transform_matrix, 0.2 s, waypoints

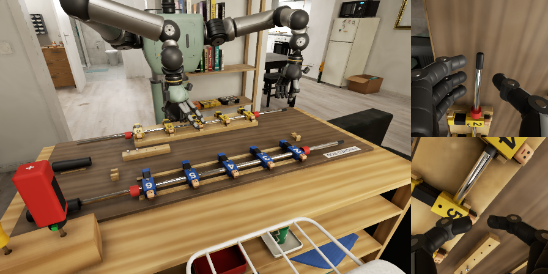R 492 -90 83, 0 1 -100, 77 64 1, 17, tips 0 -18 129, 23 101 130, 0 17 131, -23 101 131. L 462 434 110, 0 -7 -100, 100 -2 0, 34, tips 0 27 145, 23 -25 146, 0 -25 147, -23 -25 146. Base. Camera 1250 -247 424, -83 29 -47, 34 94 -2
right matrix: -0.639 0.769 0.004 0.492 0.769 0.639 0.012 -0.090 0.007 0.011 -1.000 0.083; gripper: 0.017; thumb: 0.000 -0.018 0.129; index: 0.023 0.101 0.130; middle: 0.000 0.017 0.131; ring: -0.023 0.101 0.131
left matrix: 0.017 1.000 -0.002 0.462 0.997 -0.017 -0.075 0.434 -0.075 -0.001 -0.997 0.110; gripper: 0.034; thumb: 0.000 0.027 0.145; index: 0.023 -0.025 0.146; middle: 0.000 -0.025 0.147; ring: -0.023 -0.025 0.146
base: 0.000 0.000 0.000

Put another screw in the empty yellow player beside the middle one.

right matrix: -0.640 0.769 0.005 0.519 0.769 0.640 0.007 -0.144 0.002 0.009 -1.000 0.079; index: 0.023 0.102 0.130; ring: -0.023 0.103 0.129
left matrix: 0.016 1.000 -0.002 0.461 0.997 -0.016 -0.076 0.435 -0.076 -0.001 -0.997 0.109; middle: 0.000 -0.026 0.147; ring: -0.023 -0.026 0.146
